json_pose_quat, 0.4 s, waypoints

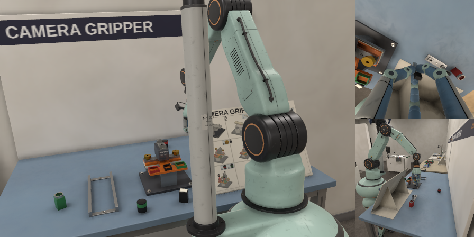R 471 34 130, 0 -4 -100, 2 -100 4, 4, tips 0 -7 146, 9 5 146, -12 6 146. Base. Camera -625 420 574, 92 -26 -30, -29 -96 -4
{"arm": {"position": [0.471, 0.034, 0.130], "rotation": [0.020, 1.000, 0.012, -0.002], "gripper": 0.004, "thumb": [0.000, -0.007, 0.146], "index": [0.009, 0.005, 0.146], "middle": [-0.012, 0.006, 0.146]}, "base": [0.000, 0.000, 0.000]}

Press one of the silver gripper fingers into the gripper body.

{"arm": {"position": [0.456, 0.151, 0.193], "rotation": [0.046, 0.999, 0.001, 0.000], "gripper": 0.000, "thumb": [0.000, 0.002, 0.141], "index": [-0.005, -0.001, 0.139], "middle": [0.000, 0.001, 0.140]}}
